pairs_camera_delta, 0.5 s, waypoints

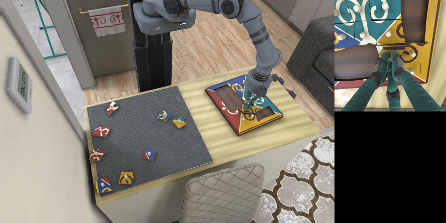R 381 -28 1102, 0 59 80, 88 38 -28, 10. Base. Camera 921, 0 -59 -81

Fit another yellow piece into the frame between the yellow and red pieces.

position x=+0 y=+5 z=+5 rotation rx=+0.0 ry=-3.0 rz=-4.0 grip=-10
